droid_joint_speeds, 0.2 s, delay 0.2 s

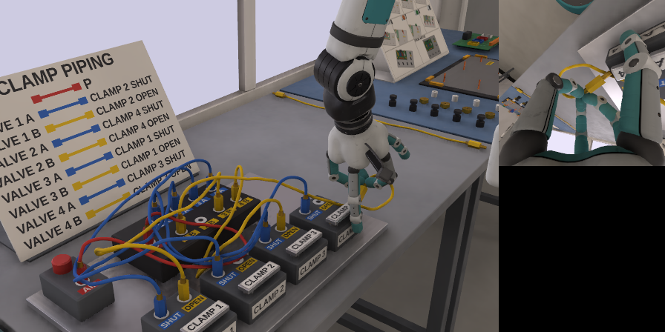R joints -21 34 131 -46 32 64, 407 33 77, 0 -41 -91, 100 1 0, 0, tips 0 -8 134, 88 -31 145, 5 6 132, -6 6 134, -89 -29 145. Torso joints 802. Base. Camera -2 843 558, 57 -69 -45, -77 -64 -1

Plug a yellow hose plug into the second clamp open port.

[-0.05, -0.05, 0.00, 0.09, 0.04, -0.04, 1.00, 0.000, 0.010, -0.010, 0.000, 0.000, 0.000, -0.005, -0.005, -0.005, 0.005, -0.010, -0.010, 0.000, 0.000, 0.000, 0.000, 0.000, 0.000, 0.00]
